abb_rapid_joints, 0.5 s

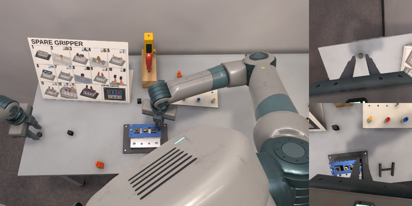R joints 59 33 -94 119 57 -86 120, 429 -112 77, -1 -1 -100, -53 -85 2, 7. L joints 78 52 -119 89 82 -52 -65, 569 408 36, 0 0 -100, 96 -29 0, 39. Torso joints 929. Base. Camera 72 36 1053, 42 -15 -90, -31 -95 1
T_ROB_R: MoveAbsJ [58.5,32.5,-94.1,118.6,56.7,-85.6,120.3], vmax, fine, tool0;
T_ROB_R: g_MoveTo 7.5;
T_ROB_L: MoveAbsJ [78.0,51.6,-118.9,88.5,81.5,-51.7,-65.2], vmax, fine, tool0;
T_ROB_L: g_MoveTo 39.4;
Set_torso [928.8];
Set_base [0.0,0.0,0.0];

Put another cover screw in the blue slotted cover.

T_ROB_R: MoveAbsJ [58.6,32.5,-94.0,118.6,56.8,-85.8,120.3], vmax, fine, tool0;
T_ROB_R: g_MoveTo 22.5;
T_ROB_L: MoveAbsJ [78.0,51.6,-118.9,88.6,81.5,-51.8,-65.1], vmax, fine, tool0;
Set_base [-0.1,0.0,0.0];
